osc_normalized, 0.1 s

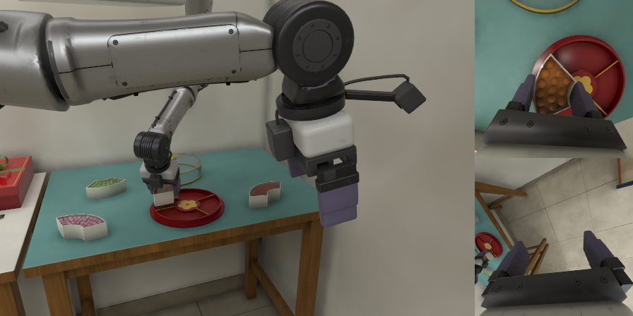R 558 -62 1139, 5 26 -96, 79 -60 -12, 94. L -47 150 865, -25 36 -90, 83 56 0, 62. Base. Camera 736 -409 1317, -62 70 -35, 74 67 1

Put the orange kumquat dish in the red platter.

[0.000, 0.000, 0.000, 0.000, 0.000, 0.000, -1.00, 0.003, 0.003, -0.015, 0.001, -0.001, 0.017, -0.20, 0.000, 0.000, 0.000]
